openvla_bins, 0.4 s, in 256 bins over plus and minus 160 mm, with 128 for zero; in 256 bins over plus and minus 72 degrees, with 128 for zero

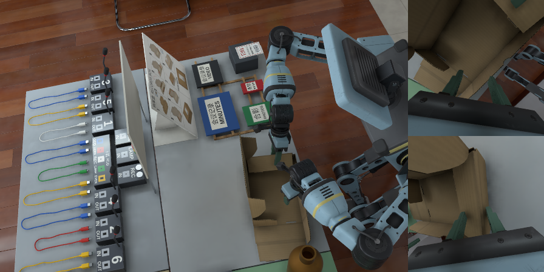R 280 87 1789, -3 81 59, -13 -59 80, 45. L 327 221 1645, 3 50 86, 86 -46 23, 57. Base. Camera 2407, -10 -55 -83

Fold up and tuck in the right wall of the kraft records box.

128 128 128 128 128 128 101 112 152 112 132 77 78 96 128 128 128
